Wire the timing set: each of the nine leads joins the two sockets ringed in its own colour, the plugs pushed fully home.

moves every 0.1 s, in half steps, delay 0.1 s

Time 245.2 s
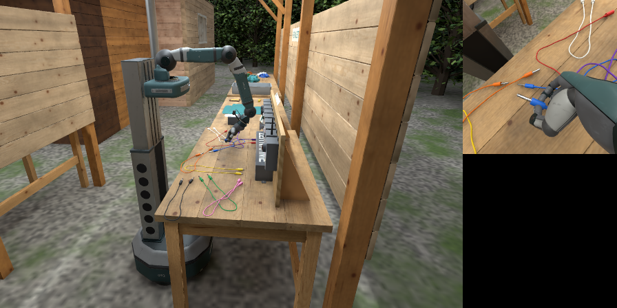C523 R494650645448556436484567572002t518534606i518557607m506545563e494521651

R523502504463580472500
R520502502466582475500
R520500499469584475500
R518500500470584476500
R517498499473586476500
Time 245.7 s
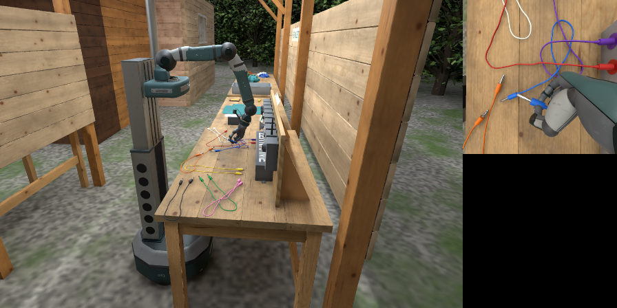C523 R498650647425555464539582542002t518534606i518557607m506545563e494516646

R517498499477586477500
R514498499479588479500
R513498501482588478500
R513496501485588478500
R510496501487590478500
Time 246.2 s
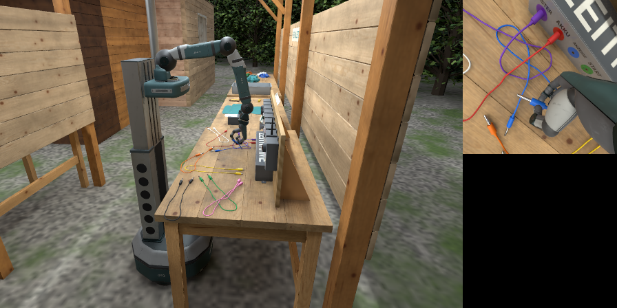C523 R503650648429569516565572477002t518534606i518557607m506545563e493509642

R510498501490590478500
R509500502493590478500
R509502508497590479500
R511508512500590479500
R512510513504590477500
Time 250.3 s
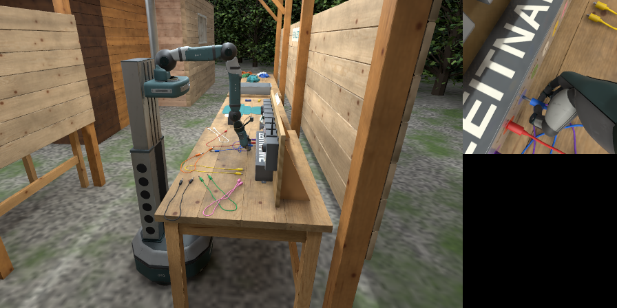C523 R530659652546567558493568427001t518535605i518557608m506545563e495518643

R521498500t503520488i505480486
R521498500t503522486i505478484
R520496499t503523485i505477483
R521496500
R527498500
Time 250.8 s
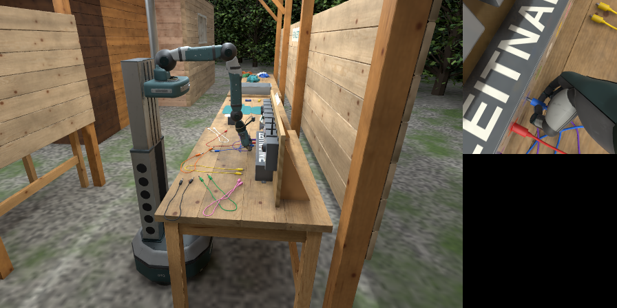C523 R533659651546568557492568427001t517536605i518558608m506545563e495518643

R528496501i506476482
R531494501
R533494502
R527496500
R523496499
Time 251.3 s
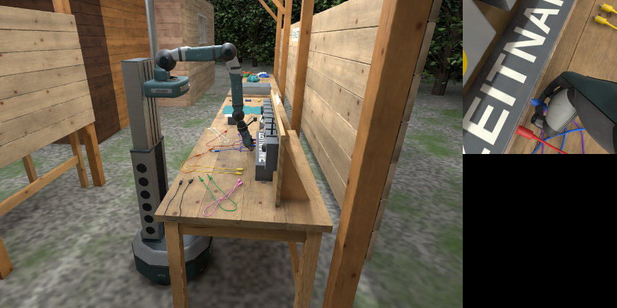C523 R536659651546568557492568427000t516536605i518558608m506545563e495519643

R524496500
R526496501
hold
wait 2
R518496500t505521486i505478483
R513498501t504517489i504480486
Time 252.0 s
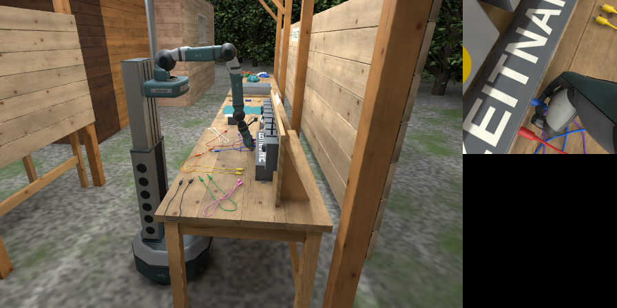C523 R536659651546568557492568427000t516536605i518558608m506545563e495519643

R506498500t504515491i504482488
R500500500t503511494i503487492
Rt501504498i501495498
Rt499499500i500501501
R503498500500500500500t499497499i500503500
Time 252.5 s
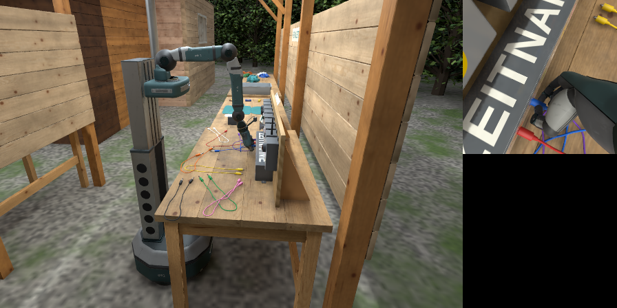C523 R535659651547567557493568427002t517535606i518558608m506545563e495519643

Rt499496500i499505500
Rt500494501i499507499m500499505
Rt501497501i499505499m500498507
Ri500502499m500499507
Rt501501500m500500506
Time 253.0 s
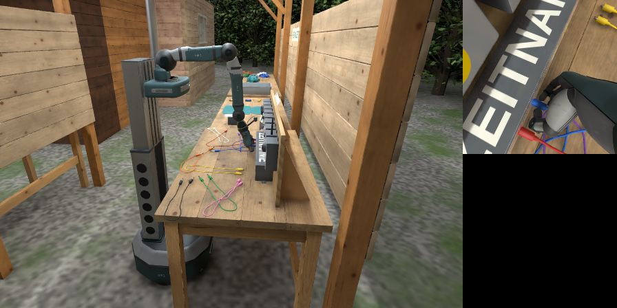C523 R536659651547567557493568427010t516529606i517566608m506543570e495519643

Ri500499500
Rt501500500m500501503
hold
Rm500500501
R496500499
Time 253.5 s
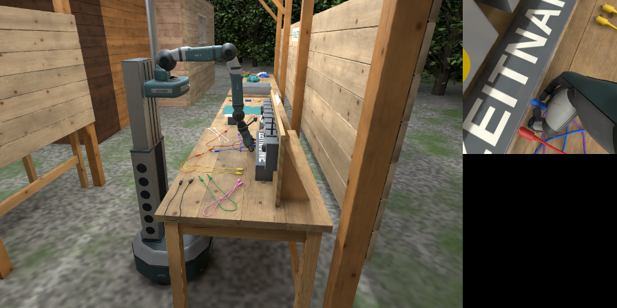C523 R536659651547567557493568427010t517529606i518565608m506544574e495519643

R481492494
R461482490500502500500t500499500i500501500
R444474493500500500500
R435466504499496499500t500499500
R438446528497480495500
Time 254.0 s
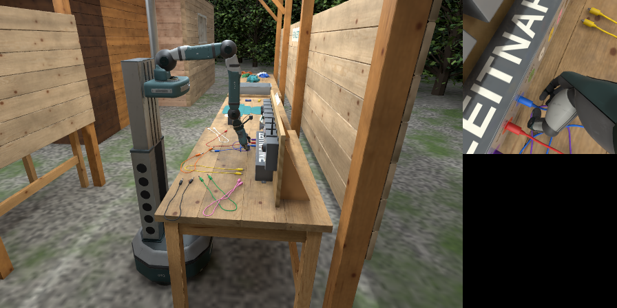C523 R525654650547567557493567426011t518528606i518566608m506543574e494513642

R449424551492466491500
R459408568491454486500
R465402576489448485500
R469400580488446484500
R472402585486444482500
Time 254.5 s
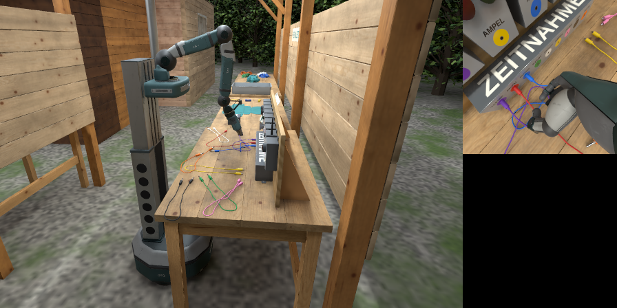C523 R514632665530569566530559425011t518528606i518566608m506543574e486492652

R476414596486438480500
R481432609483432474500
R490472617480426471500
R499514619480426469500
R504560607481436470500
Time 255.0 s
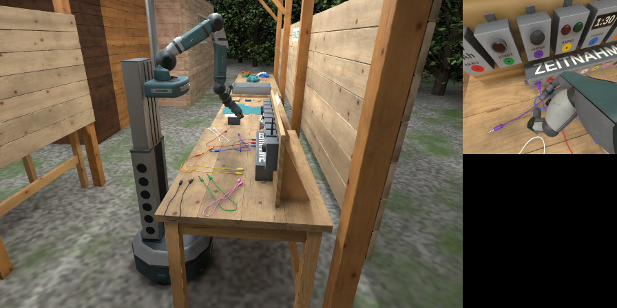C523 R510620691506576565580536451011t518528606i518566608m506543574e477484667

R507590592484446473500
R515606580486454474500
R520608574487460475500
R522606568489464477500
R522598562489468477500
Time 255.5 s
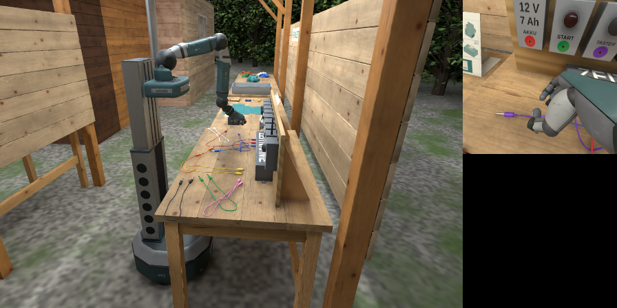C523 R513645711499584555598511486011t518528606i518566608m506543574e482512682

R517580550490474481500
R512560535494482486500
R508534518497490492500
R503512505
R500502500
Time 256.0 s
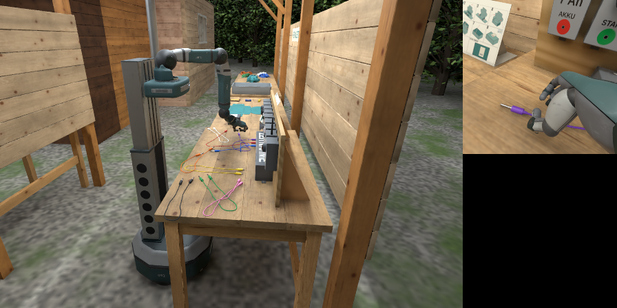C523 R516658719500586550600500500011t518528606i518566608m506543574e481526686

hold
hold
hold
R498516520504500501500
R495530539510500501500
R494538549511500499500
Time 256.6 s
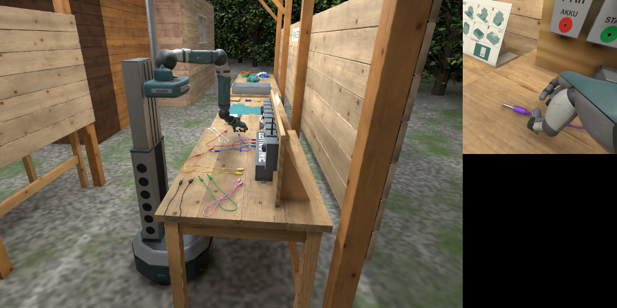C523 R515662724500584554600500500011t518528606i518566608m506543574e480531688

R494538543511500499500
R495536527
R498530509
R500518503
R500508500
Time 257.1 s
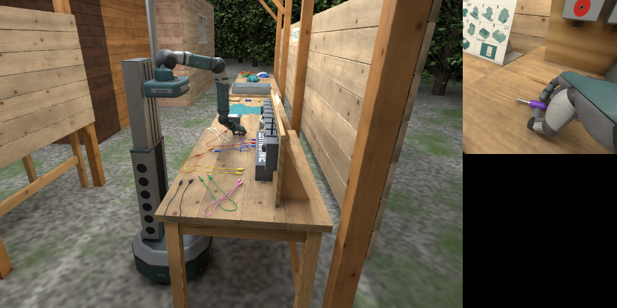C523 R515669730500582557600500500011t518528606i518566608m506543574e478540690

hold
Rt500505500i500495500
hold
hold
Ri501495500
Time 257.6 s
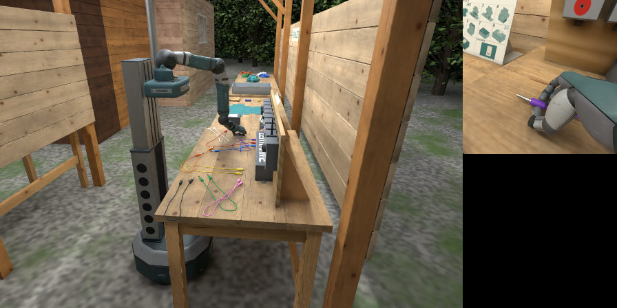C523 R515669729500582557600500500005t518532606i518561608m506543574e478540690

Rt499497500
Ri500495500
Rt500500499i500500499
Rt500503499i500498498m500500499
Rt501506499i501497498m500500497
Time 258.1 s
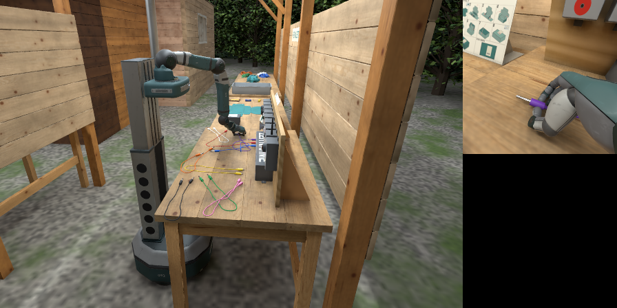C523 R515669730500582557600500500004t518532606i518558607m506543573e478541690

Rt500505499m500500497
Rt500505498i501495498m500500497
Rm500500497
Rm500500497
Rt500504499m500500497
Rm500500497
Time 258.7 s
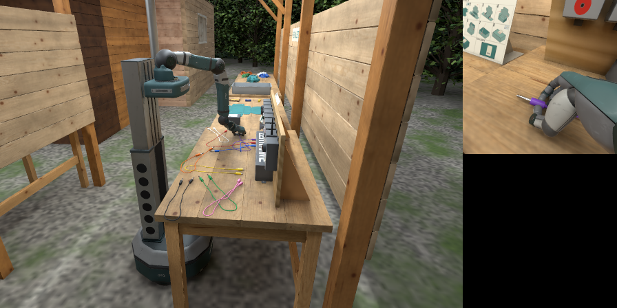C523 R515669730500582557600500500002t518534606i519558607m506544567e478541690

R500496500t500505498i501493498m500500497
R500474500t500509496i501490496
R500446500t500508496m500501498
R501424499501502501500t500505498i501494497m500501498
R501414493503506505500t500504498i501495497
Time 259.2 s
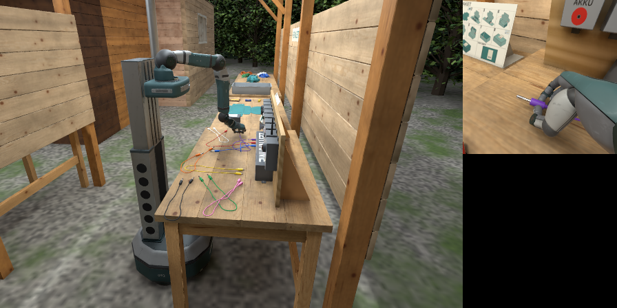C523 R515658729500582558600501499002t518534606i518557608m506544563e478531690

R502416470509522516500t500505497i501494496m500501499
R507426444516538530500t501507497i502492496
R507440423519554541500t501508496i502491495
R508452413521562545500t501509496i502490495
R509456409524568545500t501510495i502490494
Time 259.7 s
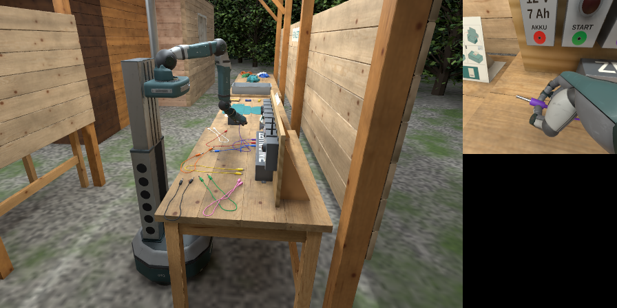C523 R516642715502573568590528467002t518534606i519557608m506545562e481509682

R509458409522570544500
R507458410521572543500
R507458410519574541500i499490494
R507456410519576539500
R507456410516576536500
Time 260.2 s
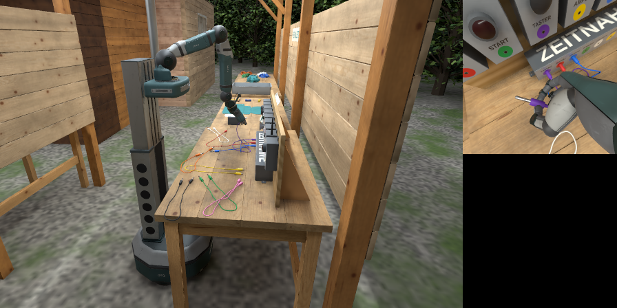C523 R519629691527563573532565432002t517534606i518557607m506545562e481493669

R508458413515576535500
R512462420512572532500
R529480437507554522500
R546500458504534514500
R554516476
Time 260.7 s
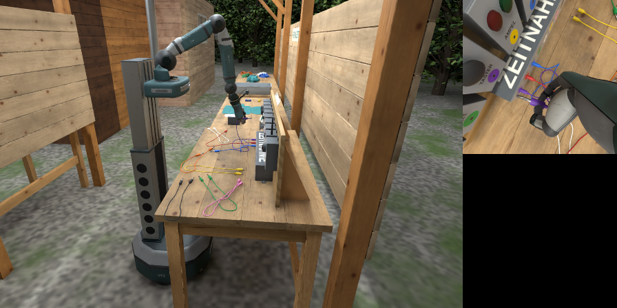C523 R525623676546565561487573433002t517534606i519557607m506545562e480484659

R550520488499504501500t501506497i501493496
R529514494t501503498i501496498
R511506497
hold
hold
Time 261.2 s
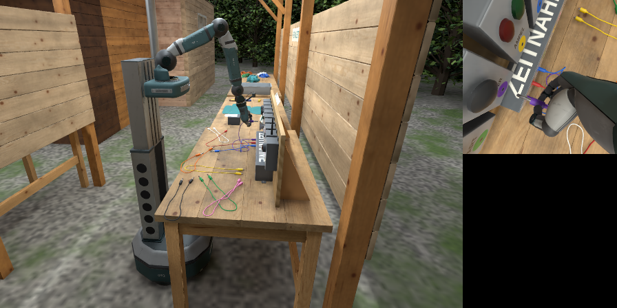C523 R532626674546565560485572433002t518534606i519558608m506545562e483488657

R513502498501502499500
R525506498501502496500
R530508500501502496500
R530508500501502496500
R524504500501502496500
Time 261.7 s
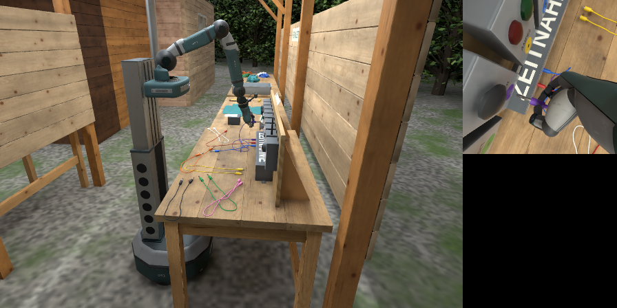C523 R537628674549564560486573433002t518534605i519558608m506545562e484491657

R517500499
R510494498
R504492496
R502490494
R501492493
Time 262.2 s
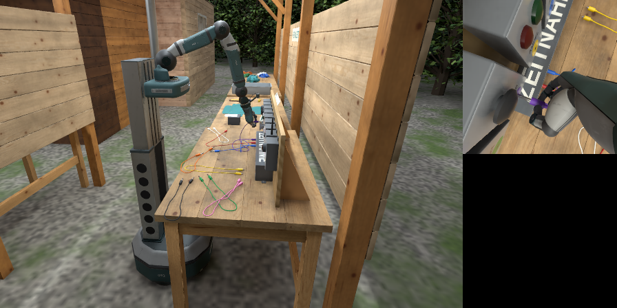C523 R540626674550563560487574434002t518534605i519558608m506545562e485490656

R503498497
R504504498
R507506501
R507502501
R506500500
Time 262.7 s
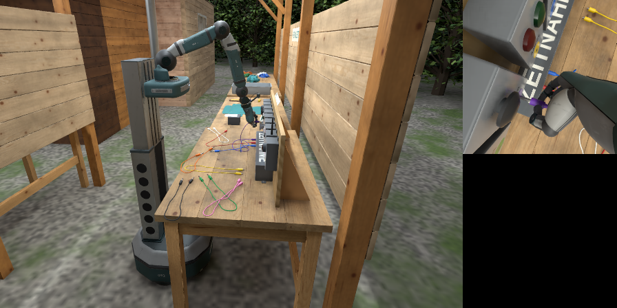C523 R541627674550563560487574434002t518534605i519558608m506545562e485491656

hold
hold
hold
R500500500500496497500t500506498i501491496m500500501
R501498501498492493500t501509496i502488494
R504498501499492492500
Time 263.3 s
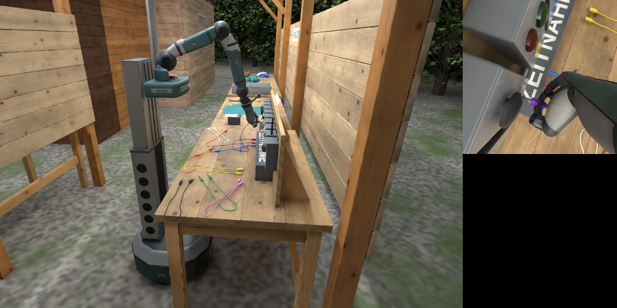C523 R541627674550562560489573433002t518534606i518557608m506545563e485491656

R507498501t501511495i503488493
R510498501
R513496501t501514493i503486491m500500499
R516496500t501516491i503484489
R518496500t502520489i504481487
